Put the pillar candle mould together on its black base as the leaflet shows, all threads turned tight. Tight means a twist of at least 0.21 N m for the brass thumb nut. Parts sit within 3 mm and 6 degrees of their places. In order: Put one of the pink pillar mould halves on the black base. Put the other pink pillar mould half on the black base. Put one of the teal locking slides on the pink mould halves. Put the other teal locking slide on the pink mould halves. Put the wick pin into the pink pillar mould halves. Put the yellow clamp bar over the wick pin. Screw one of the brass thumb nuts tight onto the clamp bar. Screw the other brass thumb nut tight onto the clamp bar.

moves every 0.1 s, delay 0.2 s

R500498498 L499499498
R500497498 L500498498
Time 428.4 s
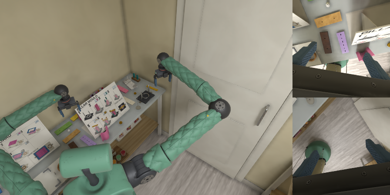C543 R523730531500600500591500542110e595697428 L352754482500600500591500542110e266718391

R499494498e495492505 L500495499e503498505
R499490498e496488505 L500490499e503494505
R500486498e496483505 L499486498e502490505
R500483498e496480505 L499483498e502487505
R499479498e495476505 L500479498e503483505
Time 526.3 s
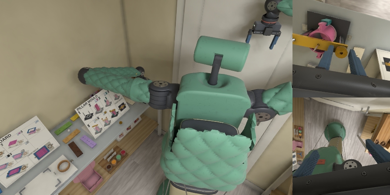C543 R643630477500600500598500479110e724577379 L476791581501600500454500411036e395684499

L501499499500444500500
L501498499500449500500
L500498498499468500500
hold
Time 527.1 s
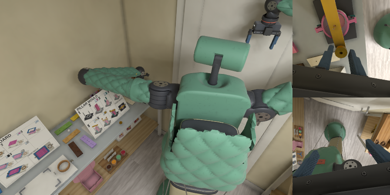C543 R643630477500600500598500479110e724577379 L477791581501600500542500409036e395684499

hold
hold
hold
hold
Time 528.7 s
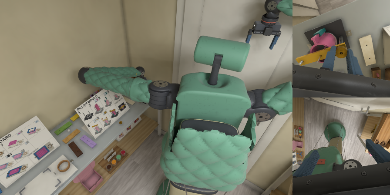C543 R643630477500600500598500479110e724577379 L476791581500600500401500486025e395683500

L501499499500556500500
L501499499500555500500
L501499499500555500500e502499504
L501499499500556500500
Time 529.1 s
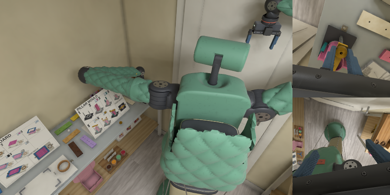C543 R643630477500600500598500479110e724577379 L476791581500600500430500572025e395682500

L501499499500555500500
L501499499500554500500e502499504
L501499499500556500500
L501499499500556500500e503496506
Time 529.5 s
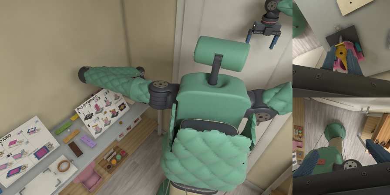C543 R643630477500600500598500479110e724577379 L476791581500600500494500600025e395682501

L501499498500556500500
L501499498500555500500
L501499498500555500500
L501499498500556500500
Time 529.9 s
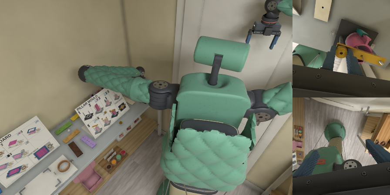C543 R643630477500600500598500479110e724577379 L476791581500600500569500572025e395680501

L501499498500555500500e503499505
L501499498500554500500
L501499498500555500500
L501499498500556500500e503499505
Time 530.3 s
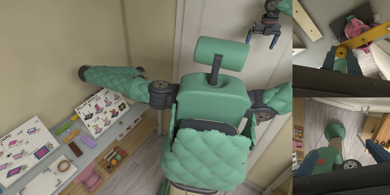C543 R643630477500600500598500479110e724577379 L476791581500600500600500499025e396680502

L501499498500544500500
L501499498500521500500
L501499498500505500500
hold
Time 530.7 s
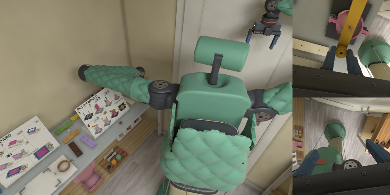C543 R643630477500600500598500479110e724577379 L476791581500600500582500442025e396679502

L501499498500500500500
hold
hold
L501499498500499500511
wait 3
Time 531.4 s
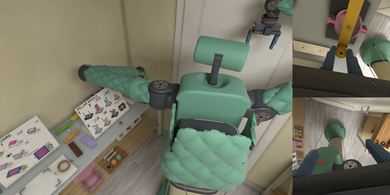C543 R643630477500600500598500479110e724577379 L476791581500600500581500442025e396679502

L500498499500488500500
L500498499500466500500
L500498499500450500500e502502503
L501498499500445500500
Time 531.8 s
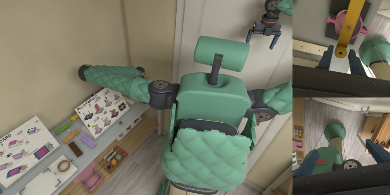C543 R644630477500600500598500479110e724577379 L477791581500600500589500453036e396680502

L501498499500445500500
L501499499500445500500e502500504
L501498499500445500500
L501497499500445500500
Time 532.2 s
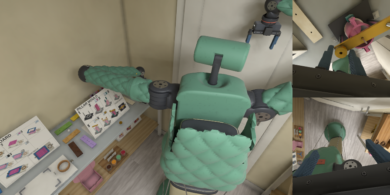C543 R643630477500600500598500479110e724577379 L476791581500600500595500532036e396680502

L500498498500445500500
L500499498500446500500
L501498499500445500500e502502503
L501498499500444500500
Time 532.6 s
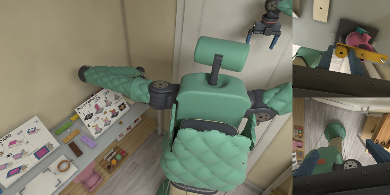C543 R644630477500600500598500479110e724577379 L476791581500600500541500591036e395682501

L501498499500445500500
L501499499500444500500e502502503
L501498499500445500500
L501498499500444500500
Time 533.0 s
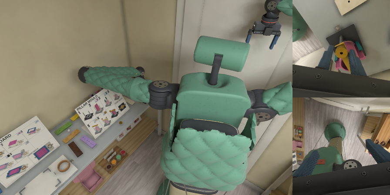C543 R643630477500600500598500479110e724577379 L476791581501600500452501588036e395682501

L500499498500446500500e502502503
L501498499500445501500
L501498499500446501500
L501498499500445500500
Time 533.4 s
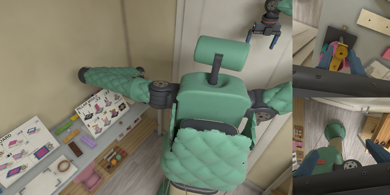C543 R643630477500600500598500479110e724577379 L476791581501600500406501534036e395682500

L501498499500445500500e502500504
L501498498500444500500
L501498499500445500500
L500499499500446500500
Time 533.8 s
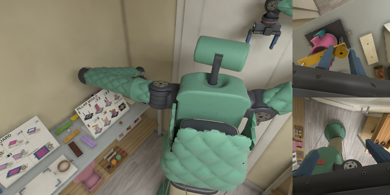C543 R643630477500600500598500479110e724578379 L477791581500600500417500445036e395683500

L501498499500445500500
L501498498500444500500e502501503
L501498499500445500500
L500499499500446500500
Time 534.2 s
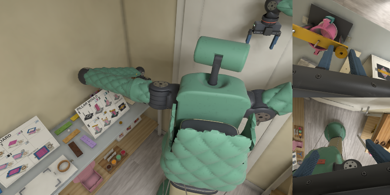C543 R643630477500600500598500479110e724577379 L477791581501600500474500403036e395684499

L500499498500457500500
L501498499500478500500
L501498499
hold
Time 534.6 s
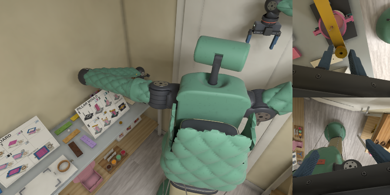C543 R644630477500600500598500479110e724577379 L476791581500600501540500408036e395685499

L501498499500500500464
hold
hold
hold
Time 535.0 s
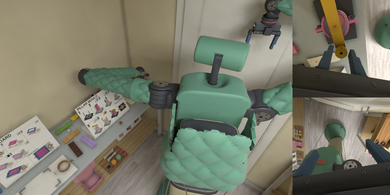C543 R643630477500600500598500479110e724577379 L477791581500600500542500409027e395685499

L501498498500504500500
L501498498500523500500e503497506
L501498498500543500500
L501498498500553500500
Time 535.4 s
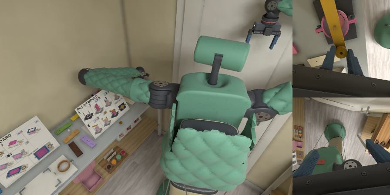C543 R643630477500600500598500479110e724577379 L477791581501600500536500407027e395684500

L501498499500556500500
L501498499500555500500
L501498499501555500500e503499505
L501498499501555500500
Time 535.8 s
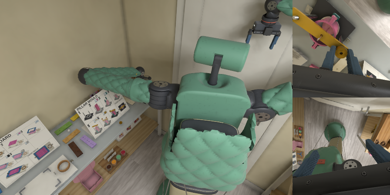C543 R643630477500600500598500479110e724577379 L477791581501600500460500408027e395684500

L501499499501554500500
L501499499501555500500e503499505
L501499499500556500500
L501499499500555500500
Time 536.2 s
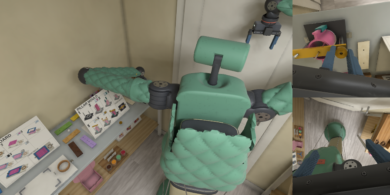C543 R643630477500600500598500479110e724577379 L476791581500600500406500467027e395683500

L501499499501556500500
L501499499501555500500e503498505
L501498499500556500500
L501498499500555500500
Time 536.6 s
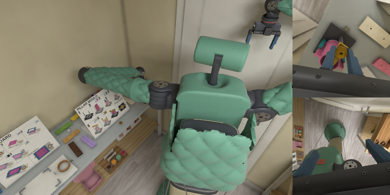C543 R643630477500600500598500479110e724577379 L476792581500600500412500547026e395682500

L501498499500555500500
L501498499500555500500e503497506
L501498499500555500500
L502498499500555500500
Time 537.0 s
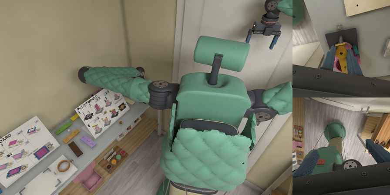C543 R643630477500600500598500479110e724577379 L476792581500600500484500599025e395681501

L501498499500556500500
L501498498500555500500
L501498498500556500500e503498505
L501498498500555500500
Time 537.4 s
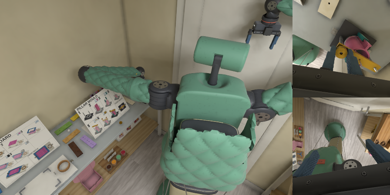C543 R643630477500600500598500479110e724578379 L476792581500600500553500585025e395681501

L501498498500556500500
L501498498500556500500e503499505
L501498498500555500500
L501498498500556500500
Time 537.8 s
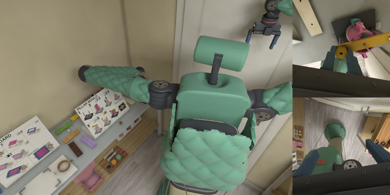C543 R644630477500600500598500479110e725577379 L476792581500600500600500509025e396680502

L501498498500551500500e503499505
L501498498500533500500
hold
hold
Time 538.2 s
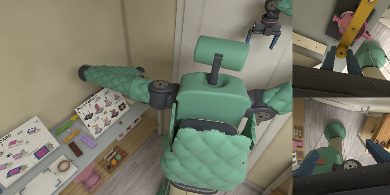C543 R643630477500600500598500479110e725577379 L476792581500600500584500446025e396679502

hold
L501498498500500500511
hold
hold
hold
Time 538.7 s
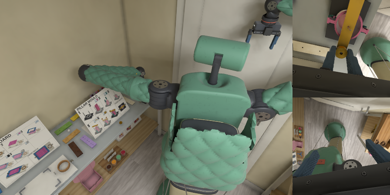C543 R643630477500600500598500479110e725577379 L477792581500600500581500442028e396679502

L500499499500487500500
L500499499500465500500
L501498499500450500500
L501498499500445500500e502500504
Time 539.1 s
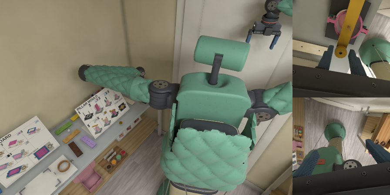C543 R644630477500600500598500479110e724577379 L477792581500600500588500453036e396680502

L500498499500445500500
L501498499500444500500
L501498498500444500500
L501498499500444500500e502502503
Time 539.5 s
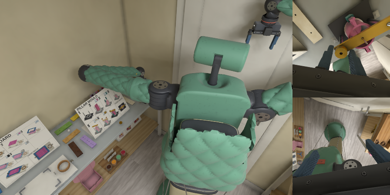C543 R643630477500600500598500479110e724578379 L476792581500600500595500532036e395680502

L500499498500445500500
L501498499500445500500
L501498499500446500500e502502503
L500498499500445500500
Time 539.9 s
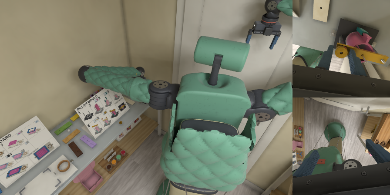C543 R643630477500600500598500479110e724577379 L477792581501600500531500595036e395681501

L501498499500444500500
L501499498500445500500
L501498499500445500500e502500504
L500498499500445500500
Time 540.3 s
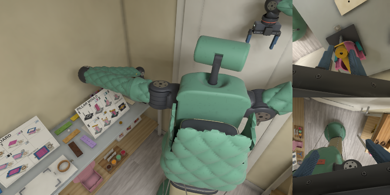C543 R644630477500600500598500479110e724577379 L477792581501600500452500588036e395682500

L501498499500445500500
L501499498500445500500
L501498499500445500500
L501498499500445500500e503502504
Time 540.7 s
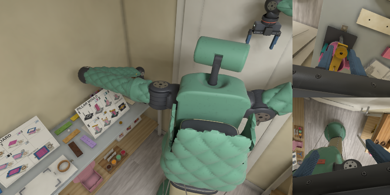C543 R643630477500600500598500479110e724578379 L477792581501600500406501534036e395683500

L501498499500446500500
L501498499500445500500
L500499499500444500500e502503503
L501498499500444500500
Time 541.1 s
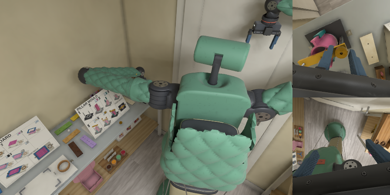C543 R643630477500600500598500479110e725577379 L477792581501600500416501446036e395684500

L501498499500444500500
L501498498499446500500e502500504
L500499498499444500500
L501498499500444500500
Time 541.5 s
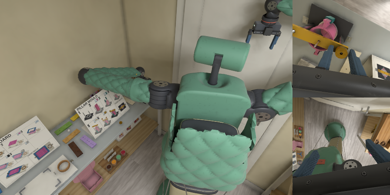C543 R643630477500600500598500479110e724577379 L477792581500600501473501404036e395684500

L501498499500457500500
L501498499500479500500
hold
hold
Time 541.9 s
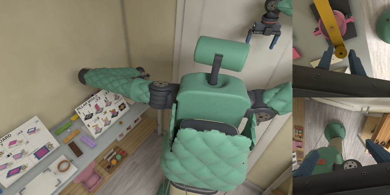C543 R643630477500600500598500479110e724577379 L477792581500600500540500409036e395685499

L501498499500500500464
hold
hold
L500498498
hold
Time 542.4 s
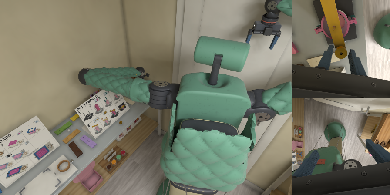C543 R643630477500600500598500479110e724577379 L477792581501600500542500409027e395685499

hold
L500498498500504500500
L500498498500523500500
L501498498500543501500e503498506
L501498499501554501500
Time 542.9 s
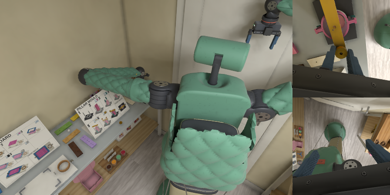C543 R644630477500600500598500479110e724577379 L477792581501600500536500407027e395685499

L502499499500556500500
L501499498500556500500
L501499498500556500500e503499505
L501499498500555500500
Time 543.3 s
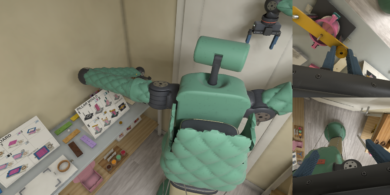C543 R643630477500600500598500479110e724577379 L476792581500600500460500409025e395684500

L501499498500556500500
L501499498500554500500e503500505
L501499498500555500500
L501499498500556500500
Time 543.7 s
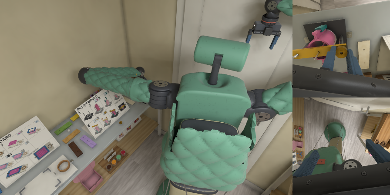C543 R644630477500600500598500479110e724577379 L476792581500600500406500467025e395683500

L501499498500555500500e503497506
L501499498501554500500
L501499498501556500500
L501499498500555500500
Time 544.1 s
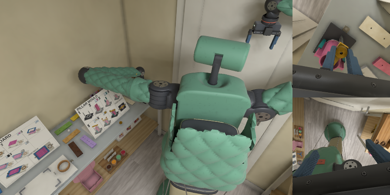C543 R643630477500600500598500479110e724577379 L476792581500600500417500556025e395682501

L501499498500555500500
L501499498500555500500e503499505
L501499498500555500500
L501499498500555500500
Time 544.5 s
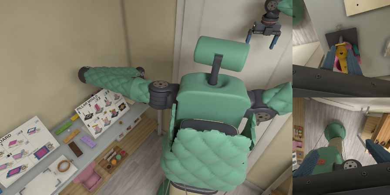C543 R643630477500600500598500479110e724577379 L477792581501600500474500597025e395682501

L501499499501555500500e503497506
L501499499501554500500
L501499499501556500500
L501499499500555500500
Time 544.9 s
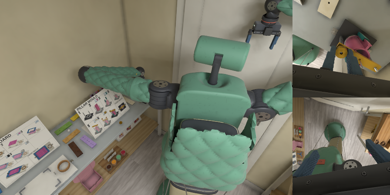C543 R643631477500600500598500479110e724578379 L477792581501600500553500585025e395681501

L501499499500555500500
L501499499501554500500e503498505
L501499499501555500500
L501499499501555500500
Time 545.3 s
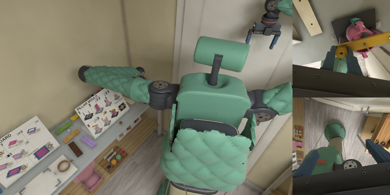C543 R643630477500600500598500479110e724577379 L476792581500600500598500519025e396680502

L501499499500552500500
L501499499500533500500e503499505
hold
hold
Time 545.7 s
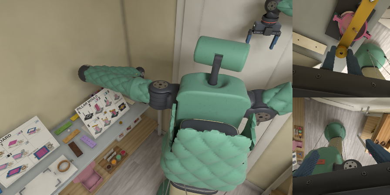C543 R643630477500600500598500479110e724577379 L476792581500600500584500446025e396680502

hold
L501499499501500500511
hold
hold
